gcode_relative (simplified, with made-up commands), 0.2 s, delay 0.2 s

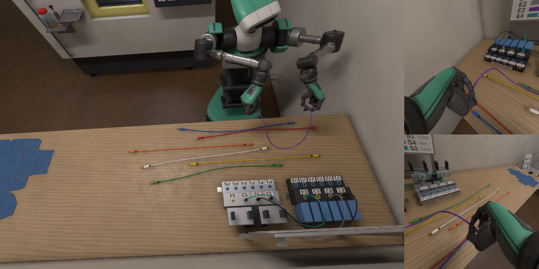R 645 -53 203, 30 20 -93, 56 -83 0, 0, tips 17 40 107, 19 51 108, 7 45 63, -10 43 56, -22 42 51. L 644 204 206, 31 -20 -93, -56 -83 -1, 0, tips 18 -40 107, 19 -52 108, 7 -45 63, -10 -43 56, -22 -42 51. Base. Camera 1148 -282 1003, -45 -3 -89, 3 100 -5

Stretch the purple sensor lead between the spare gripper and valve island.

G4 P0
